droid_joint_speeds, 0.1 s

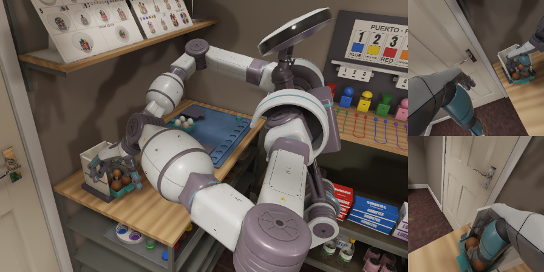R joints 121 16 -118 101 49 -41 91, 700 188 123, -6 21 -98, 92 39 3, 23, tips 22 28 153, 22 88 155, 9 54 92. L joints 82 94 -53 133 70 -64 45, 547 417 305, 1 0 -100, -100 -1 -1, 119, tips 22 14 152, 30 -130 154, 6 -130 154. Torso joints 476. Base. Camera 94 1073 931, 23 -83 -51, -95 -29 5

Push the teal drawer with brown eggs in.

[0.00, 0.00, 0.02, 0.04, -0.04, -0.07, 0.07, 0.80, 0.000, 0.000, 0.000, 0.000, 0.000, 0.000, 0.000, 0.000, 0.000, 0.00, 0.01, 0.00, 0.01, 0.00, 0.00, 0.00, 0.00, 0.000, 0.000, 0.000, 0.000, 0.000, 0.000, 0.000, 0.000, 0.000, -0.001, 0.000, 0.000, 0.00]
